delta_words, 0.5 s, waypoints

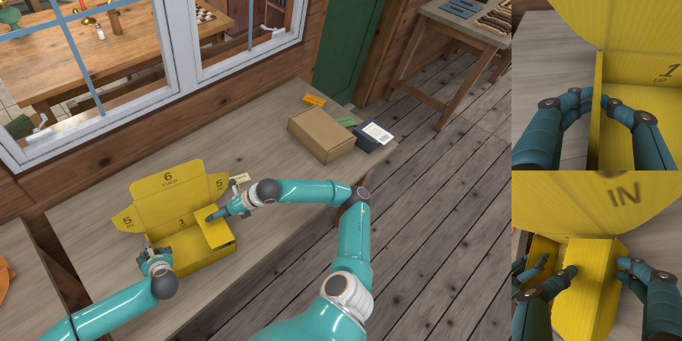R -90 921 529, -67 74 6, 60 50 63, 55, tips 0 -37 146, 12 36 147, -12 35 147. L -284 958 412, -39 67 64, 86 1 51, 3, tips 0 10 143, 12 -10 145, -12 -11 145. Base. Camera 1006, 3 79 62, 100 -4 0

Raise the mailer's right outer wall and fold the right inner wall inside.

R left 6 down 17 near 9 tipaway 15 cw 11 tipright 10t500500500i500500500m500500500 L left 1 down 3 tipaway 0 close 3t500480488i500514495m500513495 B500500500
